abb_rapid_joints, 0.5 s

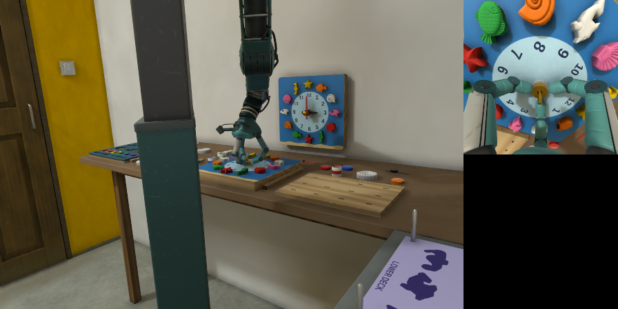R joints -79 26 48 24 -106 38, 109 370 35, 0 0 -100, 75 67 0, 30, tips 0 -24 137, 20 11 136, -20 12 137. Torso joints 827. Base. Camera -71 -733 325, 11 97 -22, 99 -13 -6
MoveAbsJ [-79.1,26.3,47.8,23.8,-106.3,37.5], vmax, fine, tool0;
g_MoveTo 30.0;
Set_thumb [0.0,-23.8,136.5];
Set_index [19.8,11.4,136.2];
Set_middle [-20.2,11.6,136.6];
Set_torso [827.3];
Set_base [0.0,0.0,0.0];

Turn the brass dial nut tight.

MoveAbsJ [-88.7,30.0,41.4,-10.4,-109.8,-15.6], vmax, fine, tool0;
g_MoveTo 30.2;
Set_thumb [0.0,-24.5,136.5];
Set_index [18.9,11.2,136.1];
Set_middle [-20.4,11.5,136.5];
